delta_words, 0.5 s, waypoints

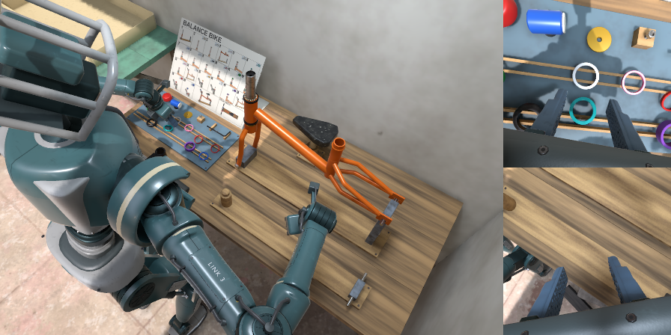R 140 907 436, -5 93 36, 99 0 14, 54. L -322 1054 965, 21 95 21, 74 -2 -67, 52. Base. Camera 1106, 0 82 57, 100 0 0

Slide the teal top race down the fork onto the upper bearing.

L left 6 down 24 near 8 tipaway 0 B500500500
